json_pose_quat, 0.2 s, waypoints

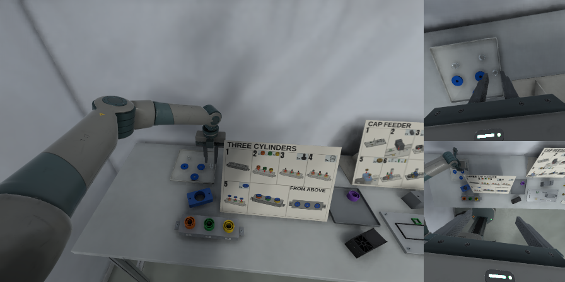R 488 -190 704, 0 0 -100, 0 -100 0, 128. L 715 150 56, 0 0 -100, 13 -99 0, 35. Base. Camera 139 18 703, 73 16 -66, 22 -98 0
{"right": {"position": [0.488, -0.190, 0.704], "rotation": [0.000, -1.000, 0.000, 0.001], "gripper": 0.128}, "left": {"position": [0.715, 0.150, 0.056], "rotation": [0.001, 0.998, 0.066, 0.001], "gripper": 0.035}, "base": [0.000, 0.000, 0.000]}

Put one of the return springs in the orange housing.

{"left": {"position": [0.714, 0.148, 0.045]}}
